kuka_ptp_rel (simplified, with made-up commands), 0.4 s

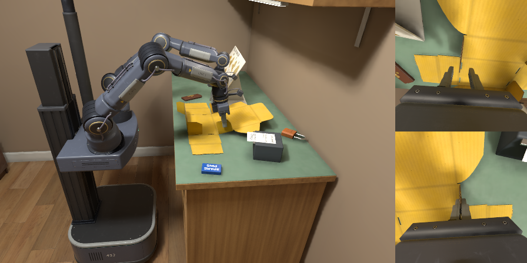R joints -12 46 4 74 -30 58 28, 602 -111 56, 18 -1 -98, 0 -100 1, 2. L joints -18 55 -9 52 -10 89 16, 578 108 84, -19 0 -98, 1 -100 0, 36. Torso joints 425. Base. Camera 356 -1161 626, 10 86 -50, 99 -10 2

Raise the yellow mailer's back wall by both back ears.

R: PTP_REL {A1 -11.37, A2 -9.01, A3 -13.52, A4 22.62, A5 -17.47, A6 -28.39, A7 21.81}
R: GRIP(0.1)
L: PTP_REL {A1 0.30, A2 0.41, A3 -0.02, A4 1.69, A5 -0.01, A6 -1.95, A7 0.10}
L: GRIP(22.3)
